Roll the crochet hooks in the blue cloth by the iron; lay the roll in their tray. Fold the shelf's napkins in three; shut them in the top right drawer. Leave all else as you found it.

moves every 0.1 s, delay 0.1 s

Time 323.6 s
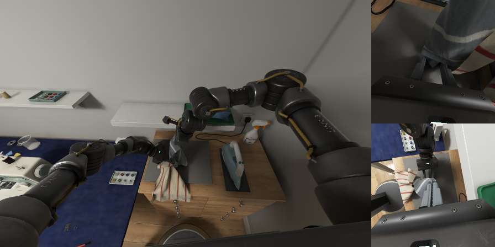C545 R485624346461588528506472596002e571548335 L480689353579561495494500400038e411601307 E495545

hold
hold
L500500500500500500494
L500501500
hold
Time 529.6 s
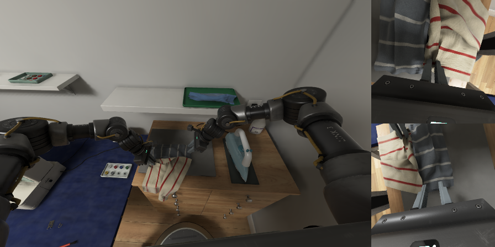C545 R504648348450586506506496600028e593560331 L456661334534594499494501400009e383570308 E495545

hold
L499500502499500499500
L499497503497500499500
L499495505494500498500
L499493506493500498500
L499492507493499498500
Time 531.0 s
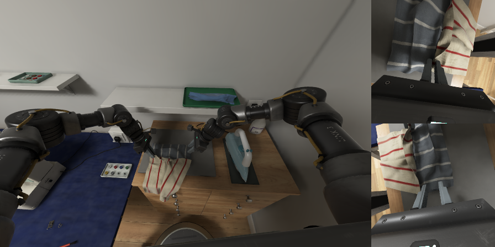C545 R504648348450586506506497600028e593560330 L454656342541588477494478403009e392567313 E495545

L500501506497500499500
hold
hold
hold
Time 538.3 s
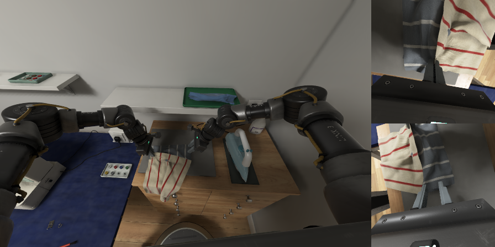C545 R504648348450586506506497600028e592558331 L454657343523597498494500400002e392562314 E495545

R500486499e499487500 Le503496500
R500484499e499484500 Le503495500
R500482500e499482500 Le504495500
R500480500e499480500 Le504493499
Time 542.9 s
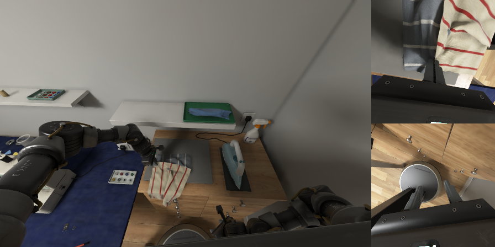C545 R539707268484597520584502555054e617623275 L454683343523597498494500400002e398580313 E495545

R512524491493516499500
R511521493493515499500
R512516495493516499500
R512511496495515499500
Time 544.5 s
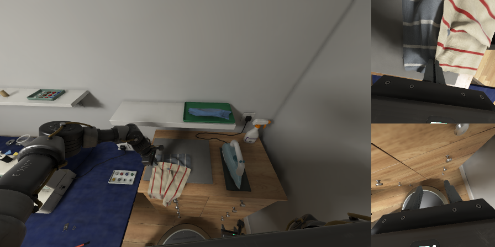C545 R560721270513585551598497480054e605637245 L454683343523597498494500400002e398580313 E495545

R532492509512504494500e507496455
R526493508509503495500e505496472
R515495506506501497500e502498486
R505498502
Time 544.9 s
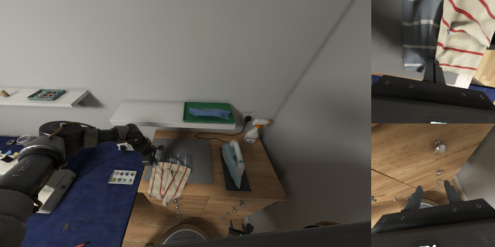C545 R571718274522576561596493474054e607636234 L454683343523597499494500400002e398580313 E495545

hold
hold
hold
hold
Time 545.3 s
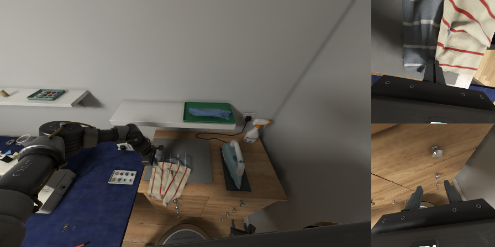C545 R572718274523574563596493474054e608636232 L454683343523597499494500400002e398580313 E495545

R505497505501500500500e506497497
R511494510502499500500e512493495
R516493514503498500500e518489495
R519493517504497501500e520487497
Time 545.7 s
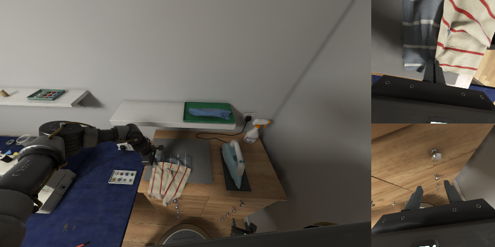C545 R574716276523573564596493474054e610634231 L454683343523597499494500400002e398580313 E495545

R519494519504496501500e519487498
R518495520504496501500e517488499
R515497521504496500500
R511499520504497500500
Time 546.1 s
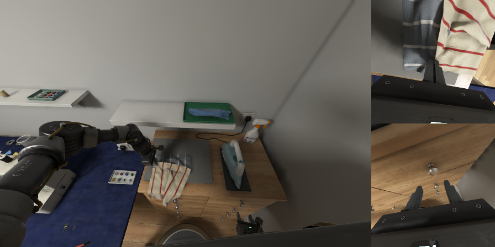C545 R583714284518569570598496479054e619629231 L454683343522597499494500400002e398580313 E495545

R508502520504498500500
R506506520503499500500
R505512518502499500500
R504517517
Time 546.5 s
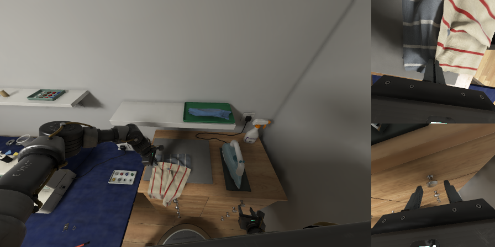C545 R586716293516566573598496481054e619629234 L454683343523597499494500400002e398580313 E495545

R503517515502500500500
R501513510
R500507505
hold
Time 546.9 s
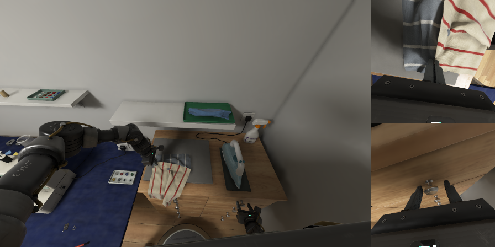C545 R587722298516564575598497481054e616631236 L454683343522597499494500400002e398580313 E495545

R500501500
hold
hold
R499500500500500500485
R498500500500500500468
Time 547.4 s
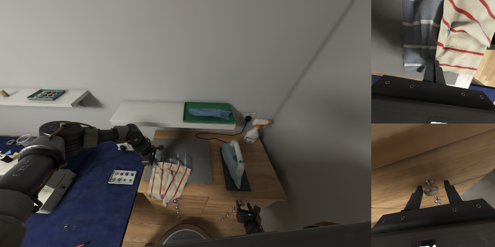C545 R587722298516564575598497482054e615631237 L454683343523597499494500400002e398580313 E495545

hold
hold
hold
hold
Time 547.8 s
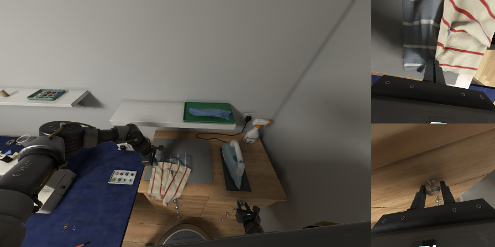C545 R586722298516564575598497482035e615632237 L454683343523597499494500400002e398580313 E495545

R502499500500500499490
R502499500500500499490
R502499500500500499490
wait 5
R502499497
R501499495
R501499492
R501499490
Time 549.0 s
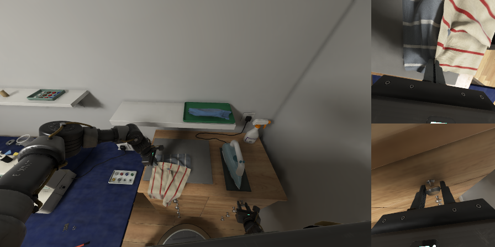C545 R586722298516564575598497482035e615632236 L454683343523597498494500400002e398580312 E495545

R501499488
R500499486
hold
R501500486
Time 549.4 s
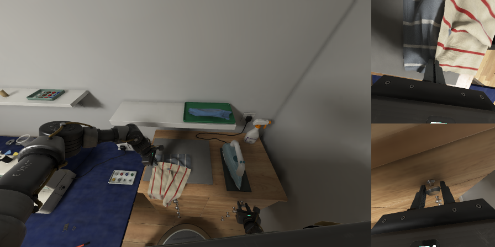C545 R586722297516564576598497482035e615632235 L454684342523597498494500400002e398580312 E495545

hold
hold
hold
R501500489
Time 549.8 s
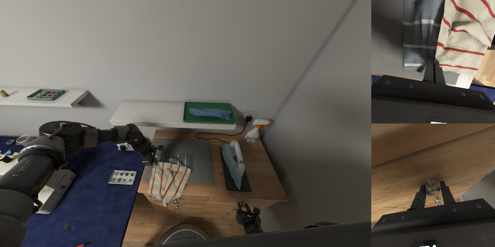C545 R586722297516563576598497482035e615632235 L454684342523597498494500400002e398580312 E495545

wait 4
R501500487
R501500486
R501500485
R501500484
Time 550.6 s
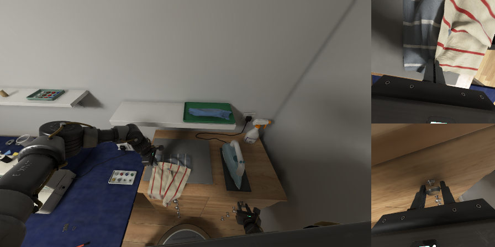C545 R586722296516563576598497482035e615632234 L454684342523597498494500400002e398580312 E495545

R501500484
R501500485
hold
hold
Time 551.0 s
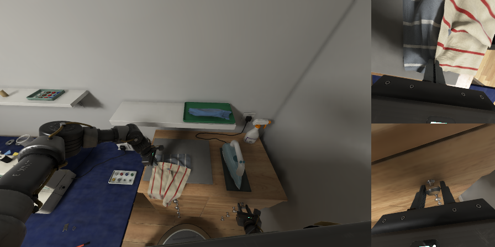C545 R586722295516563576598497482035e614632234 L454684342523597498494500400002e398580312 E495545

R501500488
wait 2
R501500485
R500500481
R500500477
R500499475
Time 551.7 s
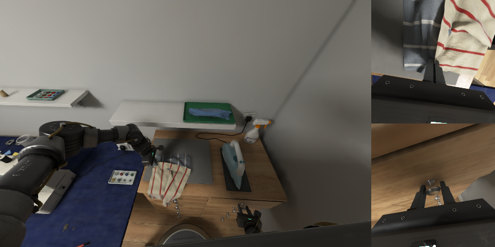C545 R586722292516563576598497482035e614632232 L454684342523597498494500400002e398580312 E495545

R500499474
R500499474
R500499473
R500499473
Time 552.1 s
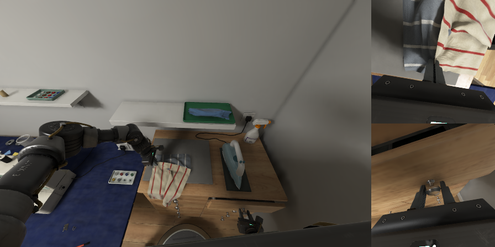C545 R586722287516563576598497482035e614632230 L454684342523597498494500400002e398580312 E495545

R500499474
R500499474
R499499473
R499499473
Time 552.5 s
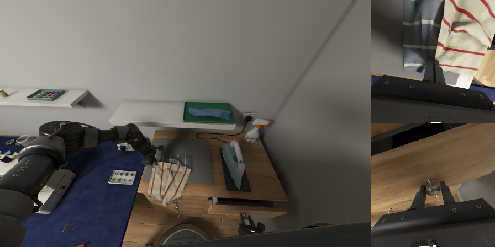C545 R585722281516563576598497482035e613632226 L454684342523597498494500400002e398580312 E495545

R499499473
R499499474
R499499474
R499499473e498497481
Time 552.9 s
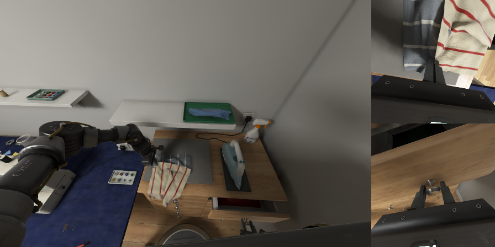C545 R585722275516563576598497482035e612632222 L454684342523597498494500400002e398580312 E495545

R499499473e498496479
R499499473e497496480
R499499474e497496482
R499499473e497496481
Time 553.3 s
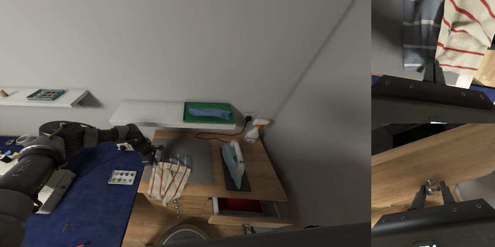C545 R585722268516563576598497482035e610631215 L454683342523597498494500400002e398580312 E495545

R499499473e497496481
R499499473e496496481
R499499473e496495482
R499499474e495495482
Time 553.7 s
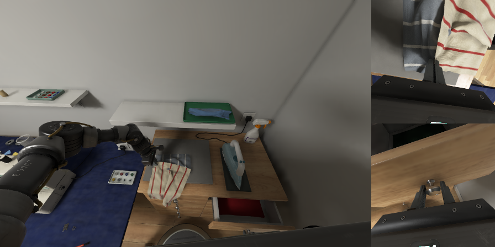C545 R584722262516563576598497482035e609630210 L454683342523597498494500400002e398580312 E495545

R499499473e495495482
R499499473e495495482
R499499473e495495481
R499499474e494495482
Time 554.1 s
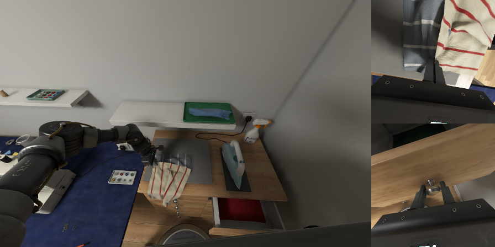C545 R584722256515563576598497483035e607629205 L454683342523597498494500400002e398580312 E495545

R499499473
R498499473
R498499473
R498499473
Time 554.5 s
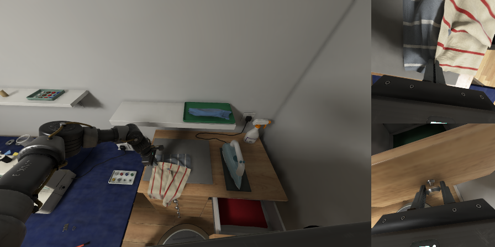C545 R584722250515563576598497483035e605628200 L454683342522597498494500400002e398580312 E495545

R498499474
R498499474e494495484
R498500477e494494484
R499500480e494494486
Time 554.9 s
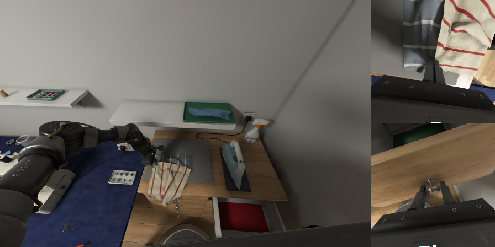C545 R583722244515563576598497483035e603627196 L454683342523597498494500400002e398580312 E495545

R499500484
hold
R499500488
hold
hold
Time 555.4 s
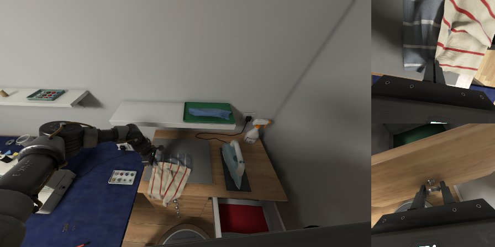C545 R583722243515563576598497483035e602626195 L454684342522597498494500400002e398580312 E495545

R499500486
R499500483
R499500481
R499500481
R499500482
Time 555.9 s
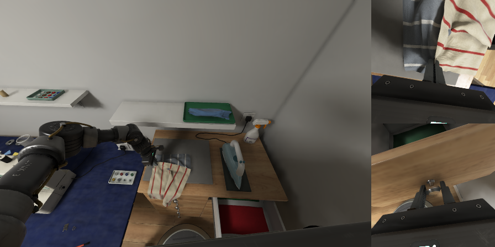C545 R583722241515563576598497483035e601626194 L454684342523597498494500400002e398580312 E495545

R499500482
hold
hold
hold
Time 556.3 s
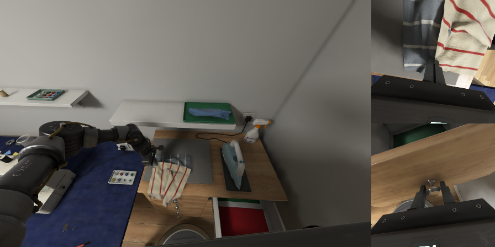C545 R583722239515563576598497483035e600626193 L454683343523597498494500400002e398580312 E495545

R499500486
R499500483
R499500481
R499500482
R499500482
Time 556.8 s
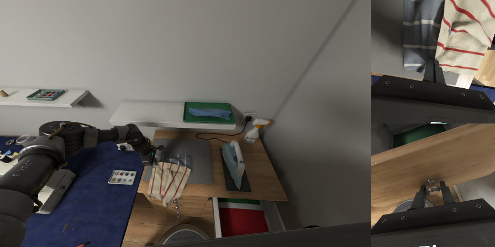C545 R583722237515563576598497483035e599626192 L454684342523597498494500400002e398580312 E495545

R499500483
R499500484e496495490
hold
hold
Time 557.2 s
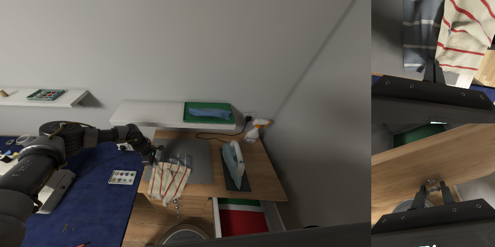C545 R583722235515563576598497483035e598625190 L454683342523597498494500400002e398580312 E495545

hold
R499500486
R499500484e495495490
R498500482e494494487
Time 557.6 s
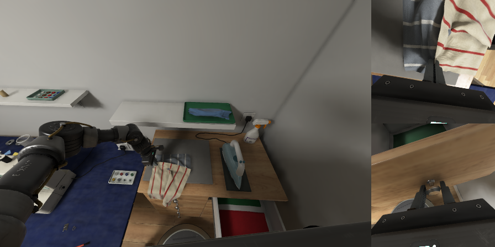C545 R583722234515563576599497483035e598625189 L454683342523597498494500400002e398580312 E495545

R498500482e494494488
R498500481
R498500482
R499500484
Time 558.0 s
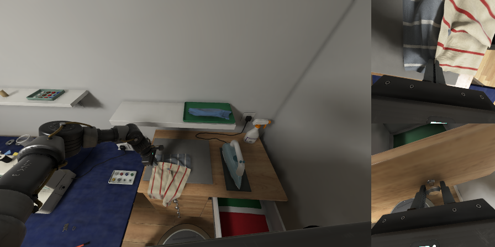C545 R583722232515563576599497483035e596624187 L454683343522597498494500400002e398580312 E495545

hold
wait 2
R499500486
R499500483
R498500482
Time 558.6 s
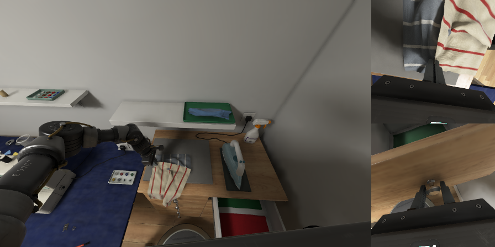C545 R582722230515563576599497483035e595623186 L454683342523597498494500400002e398580312 E495545

R498500482
R498500482
R498500482
R498500484
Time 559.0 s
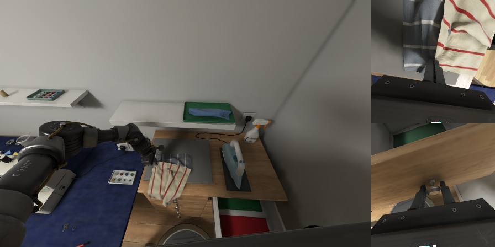C545 R582722228515563576599497483035e594623185 L454683342522597498494500400002e398580312 E495545

hold
hold
hold
R499500486
R498500484
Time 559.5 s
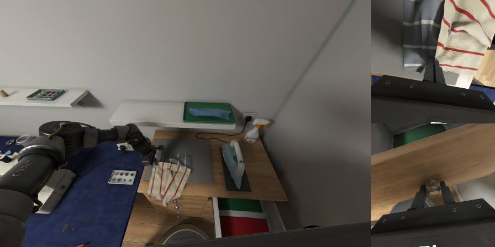C545 R582722227515563576599497483035e594623185 L454683342522597498494500400002e398580312 E495545

R498500482
R498500482
R498500481
R498500482
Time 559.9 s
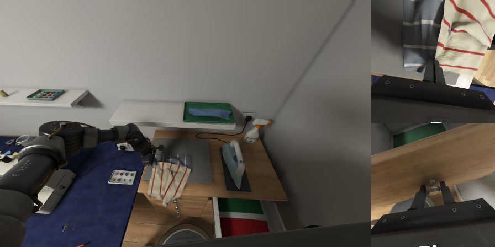C545 R582722225515563576599497483035e592623183 L454683342522597498494500400002e398580312 E495545

hold
hold
hold
R498500486
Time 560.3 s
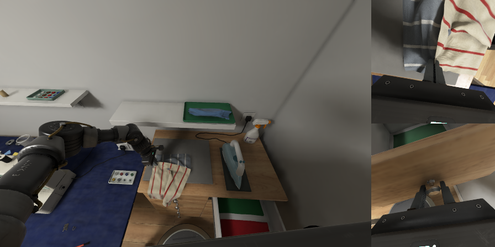C545 R582722223515563576599497483035e591623183 L454683343522597498494500400002e398580312 E495545

R498500483
R498500481e493493489
R498500482e492493489
R498500482
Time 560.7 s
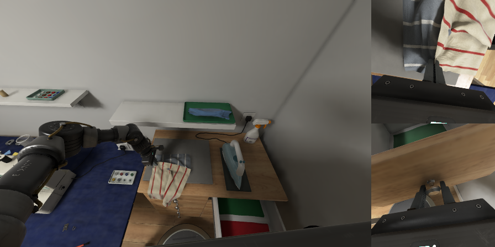C545 R582722221515563576599497483035e590622181 L454683342523597498494500400002e398580312 E495545

R498500482
hold
hold
hold
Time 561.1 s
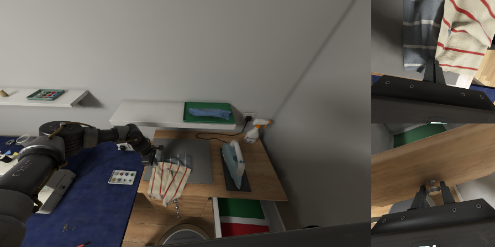C545 R582722219515563576599497483035e588622180 L454683343522597498494500400002e398580312 E495545

R498500486
R498500483
R498500482
R498500482
hold
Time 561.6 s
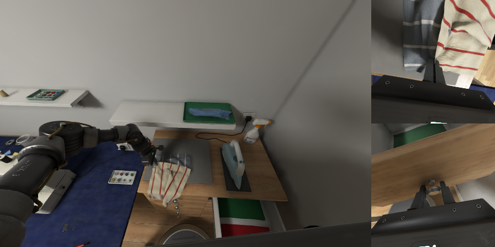C545 R582722217515563576599497483035e587622180 L454683342523597498494500400002e398580312 E495545

hold
hold
R498500486
R498500483
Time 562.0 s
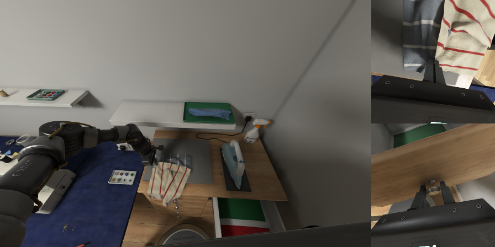C545 R582722216515563576599497483035e586622179 L454683342522597498494500400002e398580312 E495545

R498500481
R498500482
R498500484
hold
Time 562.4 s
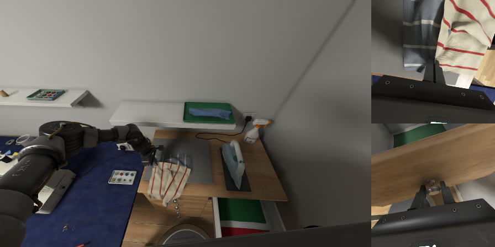C545 R582722214515563576599497483035e584622179 L454683343523597498494500400002e398580312 E495545

hold
hold
R498500486
R498500483
R498500481
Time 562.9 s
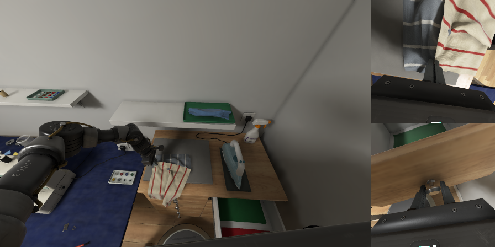C545 R581722213515563576599497483035e583622178 L454683342522597498494500400002e398580312 E495545

R498500482
hold
hold
hold
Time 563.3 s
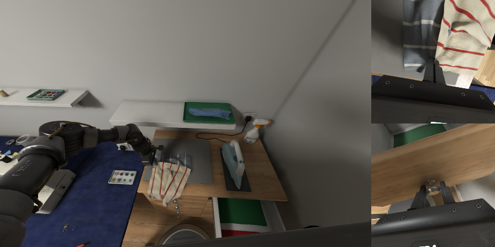C545 R581722211515563576599497483035e582622178 L454683343522597498494500400002e398580312 E495545

E493500
E472500
E442500
E408500
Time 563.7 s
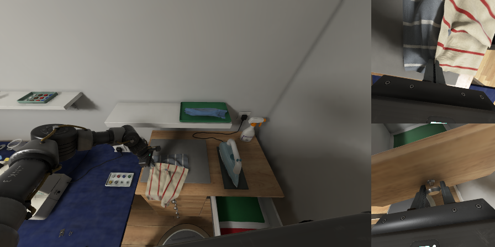C545 R583722219507563578600497493035e586622187 L443683337523597501504500400002e390580302 E489545

E380500
E361500
E356500
R504500489498502499500 E362500
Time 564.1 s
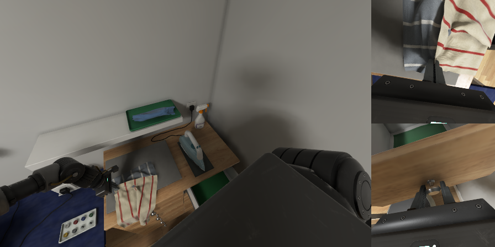C545 R578722259471563572592497540035e597622231 L400683300520597511549500413002e370580244 E462545

E381500
E409500
E444500
hold
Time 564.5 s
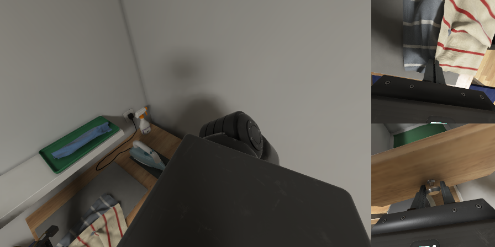C545 R555722293440563549562497579035e584622278 L378683244512597519585500447002e379580180 E433545

hold
hold
hold
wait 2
R505500496
